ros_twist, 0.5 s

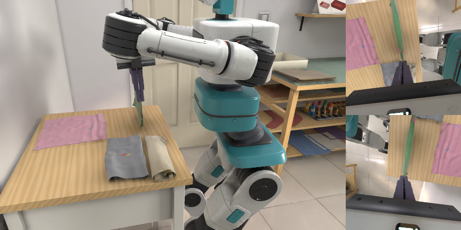R 373 -255 946, -7 -1 -100, 99 14 -7, 2. L 341 -32 946, -7 -1 -100, -99 -14 7, 2. Base. Camera 292 841 1270, -7 -91 -41, -100 8 0

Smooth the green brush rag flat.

right_twist: {linear: {x: 0.107, y: 0.016, z: 0.007}, angular: {x: 0.02, y: -0.10, z: 0.00}}
right_gripper: {position: 0.000}
left_twist: {linear: {x: 0.108, y: 0.018, z: 0.007}, angular: {x: 0.01, y: -0.11, z: 0.00}}
left_gripper: {position: 0.000}
cmd_vel: {linear: {x: 0.000, y: 0.000}, angular: {z: 0.000}}
